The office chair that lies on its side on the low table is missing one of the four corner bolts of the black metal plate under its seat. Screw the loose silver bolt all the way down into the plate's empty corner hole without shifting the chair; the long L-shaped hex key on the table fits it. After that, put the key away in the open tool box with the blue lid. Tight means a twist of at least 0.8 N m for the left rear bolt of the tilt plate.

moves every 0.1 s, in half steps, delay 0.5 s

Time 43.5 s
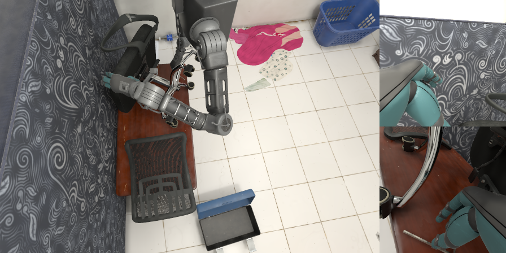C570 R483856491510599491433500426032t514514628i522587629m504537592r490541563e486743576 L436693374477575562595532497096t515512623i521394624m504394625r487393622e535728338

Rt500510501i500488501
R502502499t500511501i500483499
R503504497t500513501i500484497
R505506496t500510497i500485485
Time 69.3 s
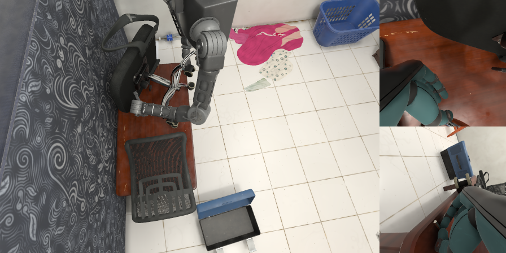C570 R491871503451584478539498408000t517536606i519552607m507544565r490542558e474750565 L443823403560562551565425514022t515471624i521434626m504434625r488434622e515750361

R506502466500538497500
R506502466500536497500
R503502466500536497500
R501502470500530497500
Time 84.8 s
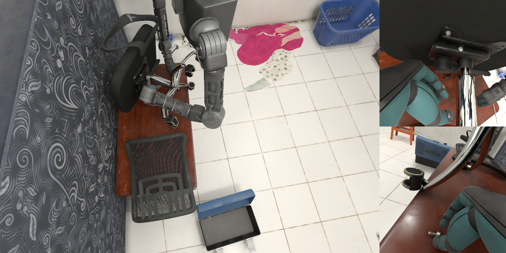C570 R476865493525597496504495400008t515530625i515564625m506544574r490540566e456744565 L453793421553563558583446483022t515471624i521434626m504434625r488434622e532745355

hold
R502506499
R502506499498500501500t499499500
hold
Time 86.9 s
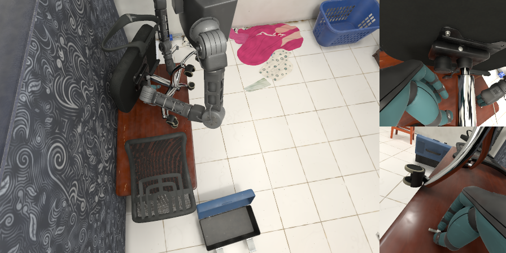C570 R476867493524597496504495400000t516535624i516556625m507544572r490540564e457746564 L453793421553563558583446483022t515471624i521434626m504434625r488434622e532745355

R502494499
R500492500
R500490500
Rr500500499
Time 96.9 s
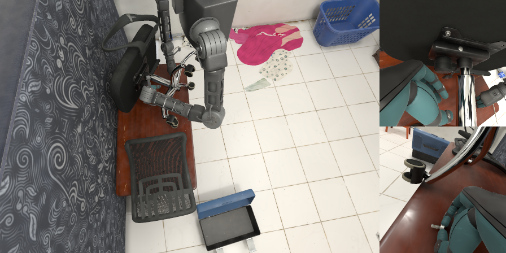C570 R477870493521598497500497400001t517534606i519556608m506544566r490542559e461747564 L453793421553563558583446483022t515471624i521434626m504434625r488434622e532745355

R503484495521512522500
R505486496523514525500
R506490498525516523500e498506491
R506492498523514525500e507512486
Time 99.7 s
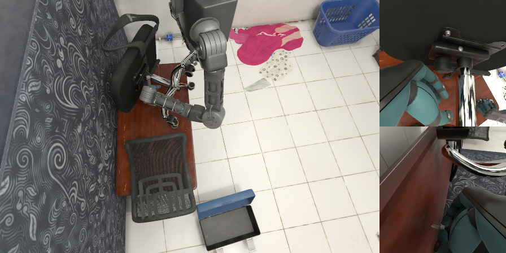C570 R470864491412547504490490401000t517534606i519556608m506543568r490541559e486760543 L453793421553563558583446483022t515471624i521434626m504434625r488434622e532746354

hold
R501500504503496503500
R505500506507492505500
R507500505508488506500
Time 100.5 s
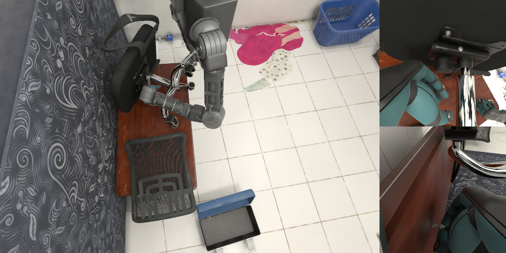C570 R470866491411546503492491401000t518534606i519556608m506543568r490541560e488761540 L453793421553563558583446483022t515471624i521434626m504434625r488434622e532746354

hold
hold
R500502500
hold
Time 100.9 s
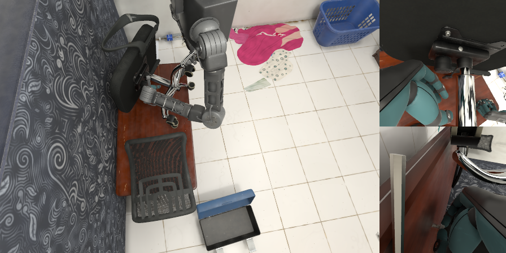C570 R471865492410543500498495400000t518534606i519556608m506543568r490541560e488761541 L453793421553563558583446483022t515471624i521434626m504434625r488434622e532746354

R500502500
hold
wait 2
R500502500
hold
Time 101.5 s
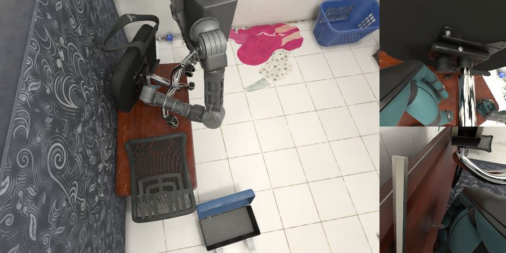C570 R471866492410543500498495400000t518534606i519556608m506543568r490541560e488761540 L453793421553563558583446483022t515471624i521434626m504434625r488434622e532746354

hold
R500502500
hold
hold
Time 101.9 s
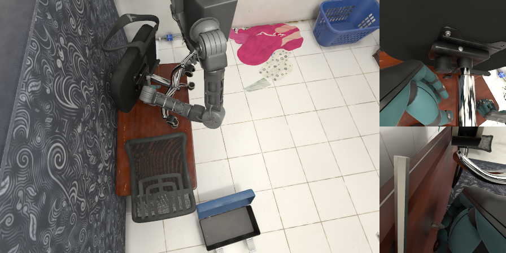C570 R471866492410543500498495400000t518534606i519556608m506543568r490541560e488761540 L453793421553563558583446483022t515471624i521434626m504434625r488434622e532746354

R500500500
Rt500501500
Ri501496498m500501499r500500499
Rt500503499i501495497
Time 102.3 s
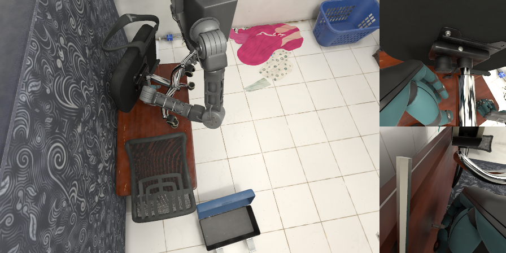C570 R471866492410544500498495400000t518535606i519556608m506543568r490541560e488761540 L453793421553563558583446483022t515471624i521434626m504434625r488434622e532746354

Rt501504499m500501498r500501498
Ri501495498
R500500500t501503499i501497499
Rt500501500i500499500m500500501r500499500
Rt500499500i500501500r500499501
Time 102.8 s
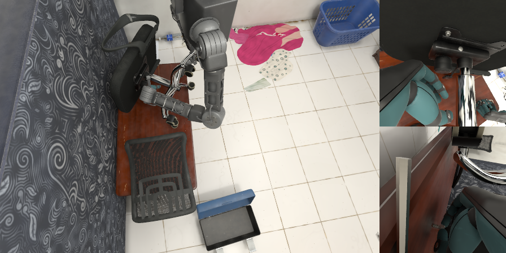C570 R471866492410544500498495400000t518535606i519556608m506544567r490541560e488761540 L453793421553563558583446483022t515471624i521434626m504434625r488434622e532746354

Rt500496501i499503499
Rt500494501i499505499
Rt500492500i499510499m500500502r500499503
Rt500497499i499507500m500501503r500499505
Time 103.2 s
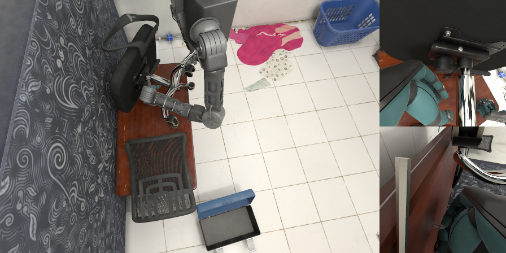C570 R471866492410544500498495400000t518535606i519555608m506545566r490542558e488761540 L453793421553563558583446483022t515471624i521434626m504434625r488434622e532746354

Rm500500505r500499505
Rt500502500m500499505r500500504
Rm500499504
Rm500499503
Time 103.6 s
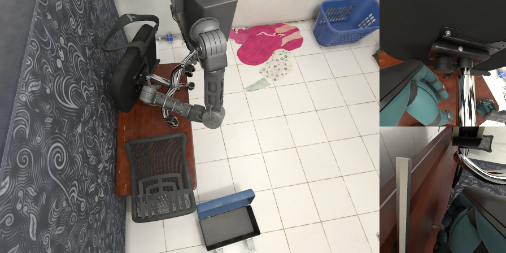C570 R471866492410544500498495400005t518531607i518558607m507545567r490541559e488761540 L453793421553563558583446483022t515471624i521434626m504434625r488434622e532746354

hold
hold
R500494500
R500486500
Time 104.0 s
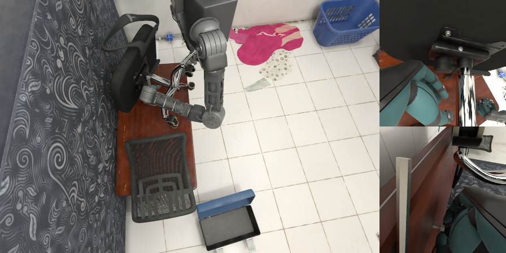C570 R471866492410544500498495400012t518528606i517565607m507544571r490540565e488761540 L453793421553563558583446483022t515471624i521434626m504434625r488434622e532746354

R498480501
R497476503
R498464501500500497500e469486541
R497454500496502493500
R496460501493508482500
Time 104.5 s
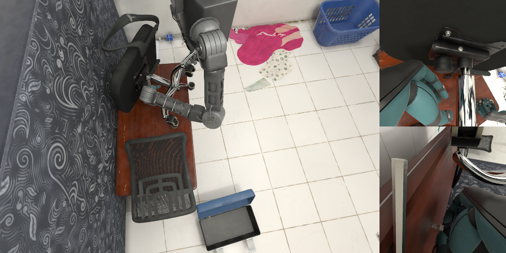C570 R471865492410544500498495400010t518529606i517565607m507543574r490540566e488761540 L453793421553563558583446483022t515471624i521434626m504434625r488434622e532746354

R495476504493514472500
R495486504490516466500
R494488502489516465500
R493490504489516465500
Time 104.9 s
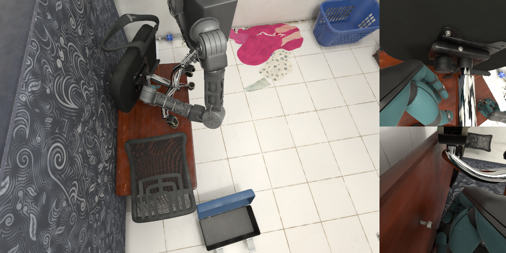C570 R471859492411545500497495400010t518529606i517565607m507543574r490540566e484759547 L453793421553563558583446483022t515471624i521434626m504434625r488434622e532745354

R493490504490516466500
R494490505490516466500
R493490504489516465500
R491492505489516465500
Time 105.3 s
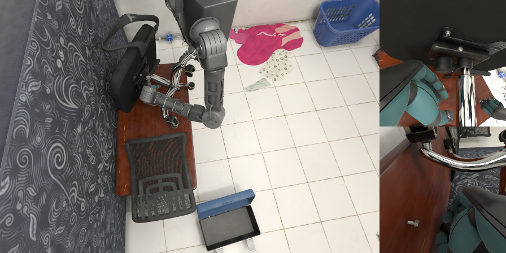C570 R470855493421562505486491401010t518529606i517565607m507543574r490540566e478755557 L453793421553563558583446483022t515471624i521434626m504434625r488434622e532745355

R491492505489516465500
R494492505490516466500
R494492505490516466500
R491492505489516465500e471476522
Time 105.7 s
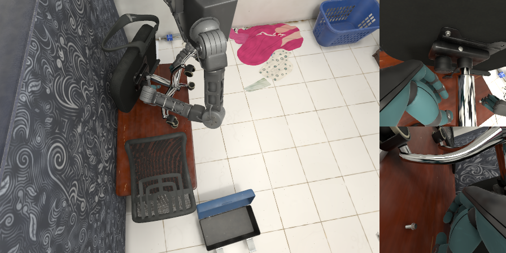C570 R470854494440579508472489405010t518529606i517565607m507543574r490540566e474750564 L453793421553563558583446483022t515471624i521434626m504434625r488434622e532745355

R490492506489514465500
R490494506490514464500
R492494506492516465500
R497494505491514471500
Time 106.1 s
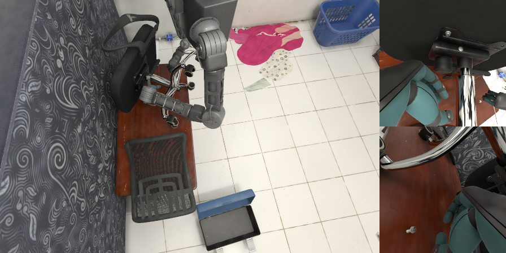C570 R469852495461592508459490409010t518529606i517565607m507543574r490540566e469745570 L453793421553563558583446483022t515471624i521434626m504434625r488434622e532745355

R495496504492510478500
R497498503497506487500
hold
hold
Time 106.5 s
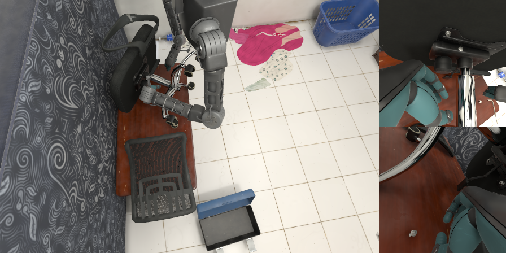C570 R468851496486599504448496415010t518529606i517565607m507543574r490540566e464741574 L453793421553563558583446483022t515471624i521434626m504434625r488434622e532746354

hold
hold
Ri500500501
Rt500497504i500504506m499500504
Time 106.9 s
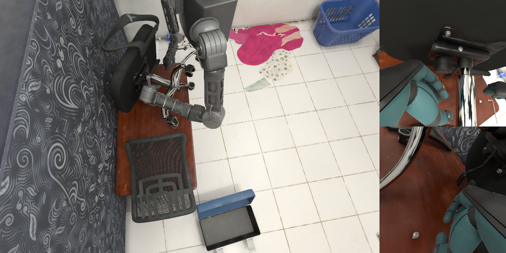C570 R468851496500600500442500419010t518529606i517565607m507543574r490540566e462738577 L453793421553563558583446483022t515471624i521434626m504434625r488434622e532745354

Rt500487514i499515515m499505523
Rt500474518i500531517m498528544
Rt499466512i503534509m499552544
Rt500473504i506520502m499551527
Rt498485499i507510498m503538508
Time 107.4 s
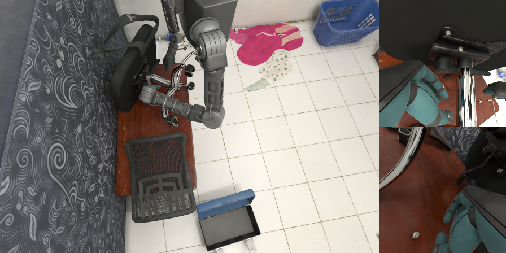C570 R468851496500600501442500419010t518529606i517566608m507543574r490540566e462737577 L453793421553563558583446483022t515471624i521434626m504434625r488434622e532745354

Rt498493498i504504499m502519500
Rt498497499
hold
Rt499514501i500489501m500491500
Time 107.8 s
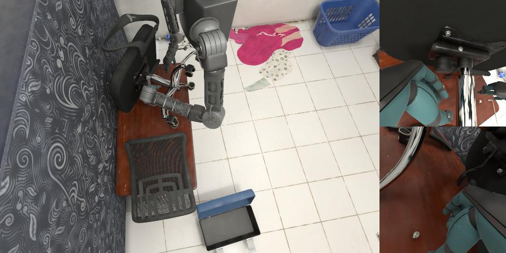C570 R468851496500600501442500419075t517499625i518600626m504578623r490540566e462738577 L453793421553563558583446483022t515471624i521434626m504434625r488434622e532745354

R500502500t500517501i500485501m500487500
R502504499t500515501i500486501m500487501
R502506499t500513500i500489500m500488500
R502506499t500515500i500488500m500488500
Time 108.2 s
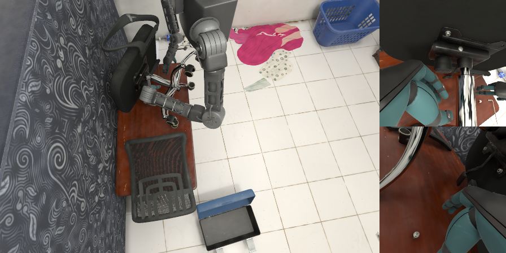C570 R468851496500600501442500419096t515488623i523606624m506606625r490540566e462738577 L453793421553563558583446483022t515471624i521434626m504434625r488434622e532745354

R500508500t500514500i500489500m500488500
R500508500499500498500t500512500i500489500m500488500
R500506500t500509500i500488500m500488500
R502506499t500507500i500489500m500488500
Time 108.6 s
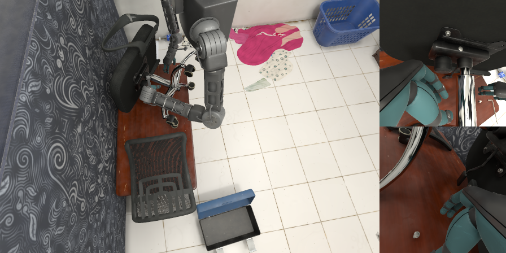C570 R468851496500600501442500419072t515505624i523591626m506593625r490540566e462738576 L453793421553563558583446483022t515471624i521434626m504434625r488434622e532745354

R500506497t500501500i500498500m500498500
R500508497i500498500m500499500
R500506497t500501500i500498500m500499500
R502506499t500501500i500498500m500499500
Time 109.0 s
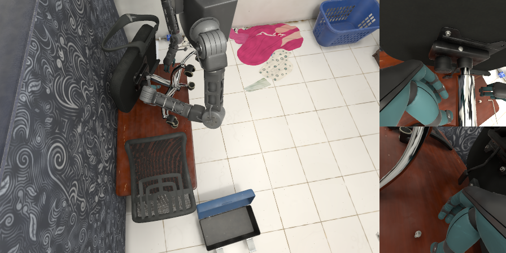C570 R468853496500600500442500419042t515520624i523577626m506578625r490540566e463739576 L453793421553563558583446483022t515471624i521434626m504434625r488434622e532745354

R500506500t500503500i500498500m500499500
R501508502t500501500m500499500
R500508500t500503499i500498499m500498499
R500506500t500501500i500500499m500497500
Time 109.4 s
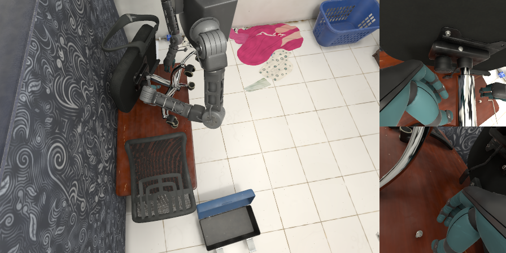C570 R468854496501600500442500419032t515523624i523570626m506572625r490540566e463739575 L453793421553563558583446483022t515471624i521434626m504434625r488434622e532745354

R502506499498500501500
R502506499i500501500
R502506499t500499500i500500501
R500504500
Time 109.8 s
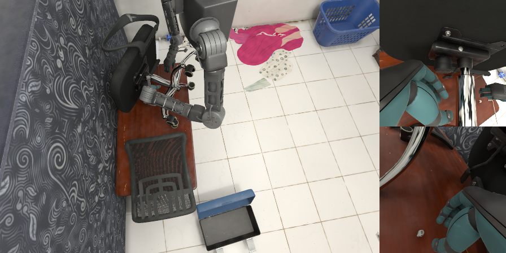C570 R469856496500600500442500419028t515526624i523568626m506570625r490540566e463740574 L453793421553563558583446483022t515471624i521434626m504434625r488434622e532745354

R500502500
hold
hold
R515514493
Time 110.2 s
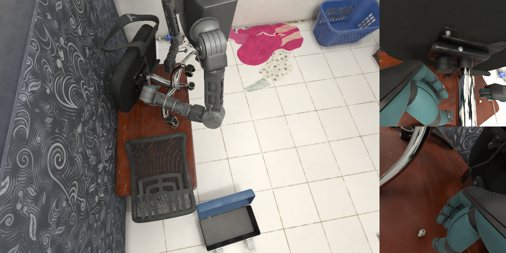C570 R469857496500600499442499419026t515527624i523568625m506568625r490540566e464741574 L453793421553563558583446483022t515471624i521434626m504434625r488434622e532745354

R528528487
R530536486e514526470
R521534490
R506528495
R502524499
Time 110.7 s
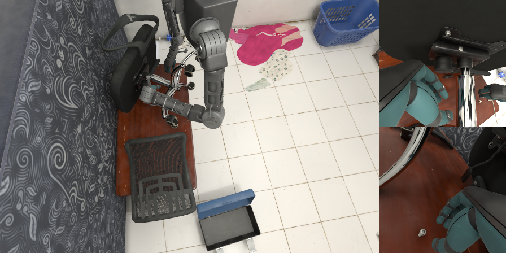C570 R469857496500600499442499419026t515526624i523567626m506567625r490540566e464741573 L453793421553563558583446483022t515471624i521434626m504434625r488434622e532745354

R500516503
R501512502
R500508500
R499506498
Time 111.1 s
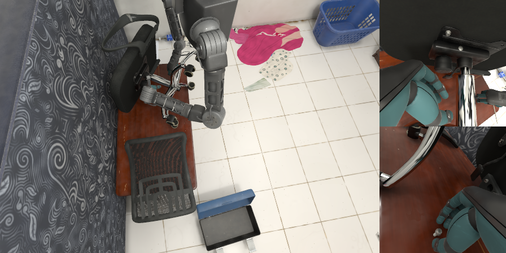C570 R474864493500600499442499419026t515526624i523567626m506567625r490540566e467746568 L453793421553563558583446483022t515471624i521434626m504434625r488434622e532745355

hold
Rt500501500
hold
hold
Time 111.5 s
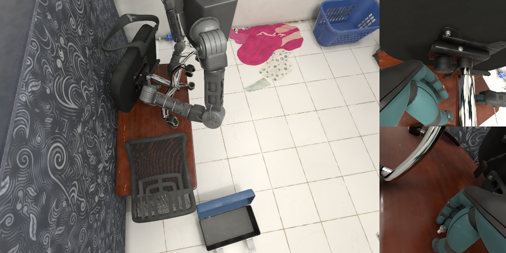C570 R474867493500600499442499419027t515525624i523567626m506567625r490540566e468748566 L453793421553563558583446483022t515471624i521434626m504434625r488434622e532745355

R498492501
R498484501i501501499m501501500
R500484500500500500500
R500492500
hold
Ri499500501m499500500
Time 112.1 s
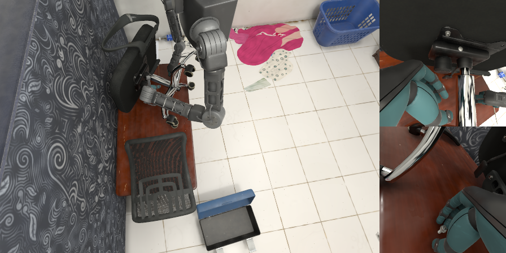C570 R474867493500600499442500419026t515525624i523567626m506567625r490540566e468748566 L453793421553563558583446483022t515471624i521434626m504434625r488434622e532745355

hold
hold
Rt500504500i500495500m500495500
Ri500494500
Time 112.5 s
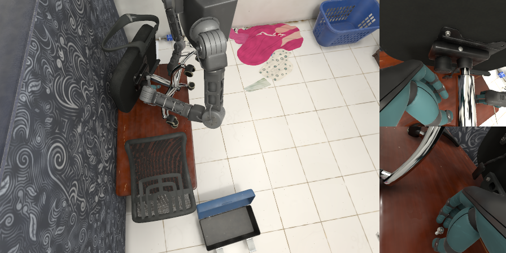C570 R474865493500600500442500419026t515526624i524568625m507568625r490540566e468747567 L453793421553563558583446483022t515471624i521434626m504434625r488434622e532745355

Rt500504500i500494500m500495500
Rt500504500i500494500m500495500
Ri500494500m500495500
Rt500503500i500494500m500495500
Rt500504500i500494500m500495500
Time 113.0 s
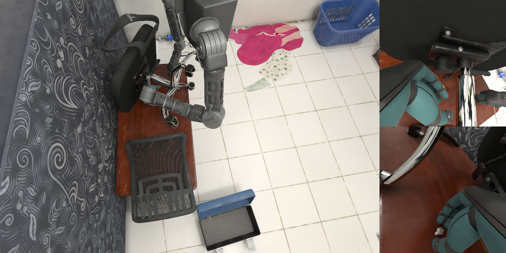C570 R474865493500600500442500419025t515527624i523567626m506567625r490540566e468747567 L453793421553563558583446483022t515471624i521434626m504434625r488434622e532745355

Rt500504500i500494500m500495500
Rt500504500i500494499m500495500
Rt500501499i500497499m500499499
Rt501506498i499497498m500498498r500500499
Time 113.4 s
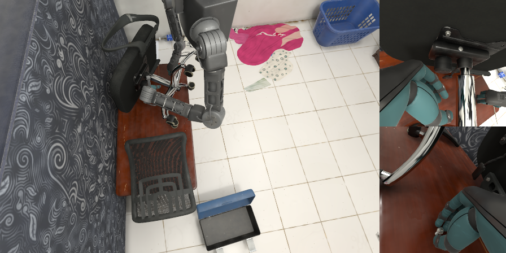C570 R474865493500600500442500419012t515532624i524559626m506560625r490540566e468747567 L453793421553563558583446483022t515471624i521434626m504434625r488434622e532745355

Rt501509497m500498498r500500497
Rm500497499
Ri499497499r500500497
Rt501506498r500500497
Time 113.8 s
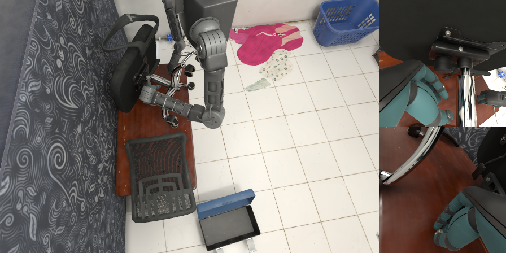C570 R474865493500600499442500419005t515534625i524553626m506556626r490540566e468747567 L453793421553563558583446483022t515471624i521434626m504434625r488434622e532745355

Rm500496498
Rr500500497
hold
hold
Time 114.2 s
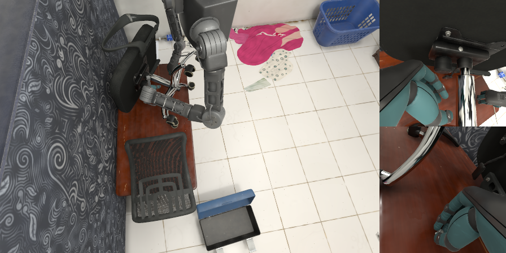C570 R474865493500600500442500419003t515536624i524553625m506556625r490540563e468747567 L453793421553563558583446483022t515471624i521434626m504434625r488434622e532745355

Rr500501499
hold
hold
R500492500r500501499
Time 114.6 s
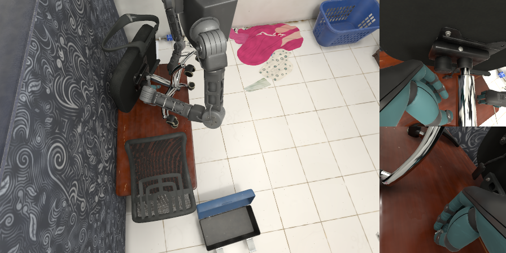C570 R474865493500600500442500419003t515535624i524553625m507555625r490540560e468747567 L453793421553563558583446483022t515471624i521434626m504434625r488434622e532745355

R500484500
R498476501
R498472501
R500480500
R500492500
hold
